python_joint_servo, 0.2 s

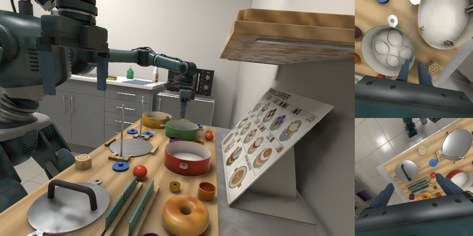R joints 117 57 -95 114 -69 100 -107, 386 -238 1064, 0 0 -100, 26 97 0, 110. L joints 96 45 -102 80 96 -84 46, 539 280 909, 0 0 -100, -20 98 0, 23. Torso joints 353. Base. Camera 650 -600 1127, -14 96 -26, 98 18 11
right.servo_j([2.047, 0.997, -1.659, 1.990, -1.205, 1.748, -1.868])
right.gripper.move(0.110)
left.servo_j([1.677, 0.781, -1.775, 1.402, 1.667, -1.458, 0.806])
left.gripper.move(0.023)
torso.move(0.353)
base.move(0.000, 0.000, 0.000)

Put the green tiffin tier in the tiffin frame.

left.servo_j([1.641, 0.779, -1.780, 1.396, 1.649, -1.425, 0.804])
